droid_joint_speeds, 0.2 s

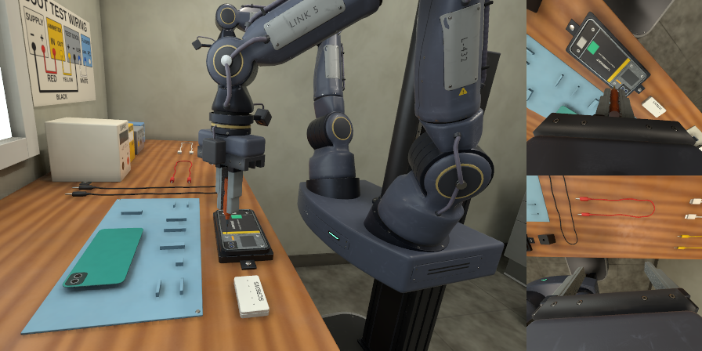R joints -5 -1 -13 91 -20 88 -8, 362 -361 1070, 0 0 -100, 0 -100 0, 110. L joints -27 29 -13 100 -16 58 56, 447 123 902, 0 0 -100, -52 86 0, 14. Torso joints 437. Camera 550 571 1085, -33 -90 -27, -94 32 7

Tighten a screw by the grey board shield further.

[0.00, 0.00, 0.00, 0.00, 0.00, 0.00, 0.00, 0.00, 0.00, -0.01, 0.00, 0.01, 0.00, -0.01, 0.00, 1.00, 0.000]
